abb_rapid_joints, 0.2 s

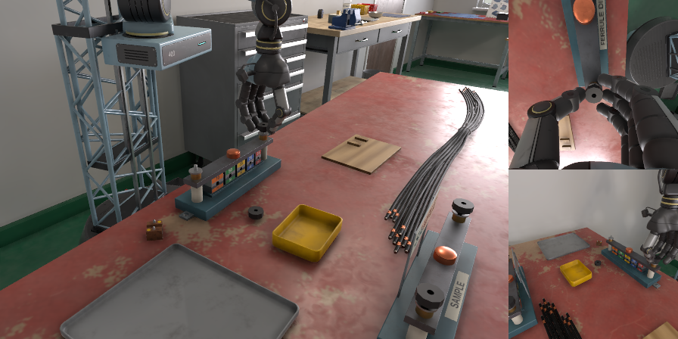R joints 73 48 61 124 -60 49 -129, 534 -225 127, -2 1 -100, -91 41 2, 27, tips 0 -25 176, 30 16 177, 0 25 179, -30 18 177. Torso joints 491. Camera 812 -1106 477, -29 84 -47, 94 34 3
MoveAbsJ [73.2,48.2,60.7,123.5,-60.2,48.6,-129.2], vmax, fine, tool0;
g_MoveTo 26.9;
Set_thumb [0.0,-25.0,176.1];
Set_index [30.3,16.2,176.8];
Set_middle [0.0,25.2,178.5];
Set_ring [-30.3,18.1,176.8];
Set_torso [491.2];

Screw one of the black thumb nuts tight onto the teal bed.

MoveAbsJ [72.1,46.9,58.6,123.4,-57.7,46.8,-118.2], vmax, fine, tool0;
g_MoveTo 12.2;
Set_thumb [0.0,-14.5,173.1];
Set_index [30.3,15.6,176.8];
Set_middle [0.0,12.8,175.6];
Set_ring [-30.3,17.5,176.7];
